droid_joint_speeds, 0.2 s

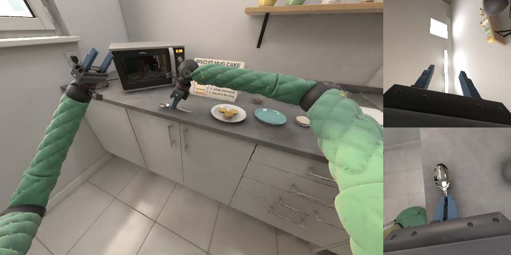R joints 92 29 -84 104 -89 71 5, 759 81 923, 13 40 -91, 94 -33 -1, 6. L joints 31 43 -5 114 -10 41 135, 686 314 1178, 7 -72 69, 92 -21 -32, 60. Torso joints 490. Base. Head -1 38. Camera 148 1 1261, 78 -2 -62, -2 -100 0

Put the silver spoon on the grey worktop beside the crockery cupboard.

[-0.01, 0.00, -0.02, 0.02, -0.06, -0.02, 0.01, 0.75, 0.00, 0.00, 0.00, 0.00, 0.00, 0.00, 0.00, 0.45, 0.000, 0.000, 0.000, 0.00, 0.00, 0.00]
